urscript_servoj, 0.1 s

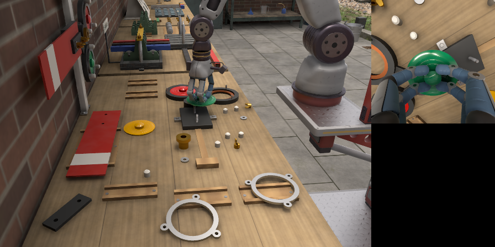R joints 6 25 131 1 25 -67, 685 -43 55, 0 1 -100, 50 87 0, 11, tips 18 -14 130, 18 12 131, -18 12 130, -18 -13 130. Torso joints 404. Base. Camera 833 1012 522, -8 -88 -47, -100 9 -1
servoj([0.1117, 0.4283, 2.2876, 0.0148, 0.4300, -1.1759])
rq_move(233)
set_thumb([0.018, -0.014, 0.130])
set_index([0.018, 0.012, 0.131])
set_middle([-0.018, 0.012, 0.130])
set_ring([-0.018, -0.013, 0.130])
set_torso([0.404])
set_base([0.000, 0.000, 0.0000])

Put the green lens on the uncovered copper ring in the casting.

servoj([0.2348, 0.3943, 2.3586, -0.0075, 0.3927, -1.2702])
rq_move(255)
set_thumb([0.018, -0.009, 0.127])
set_index([0.018, 0.002, 0.125])
set_middle([-0.018, 0.003, 0.125])
set_ring([-0.018, -0.003, 0.124])
set_base([0.000, 0.000, 0.0001])
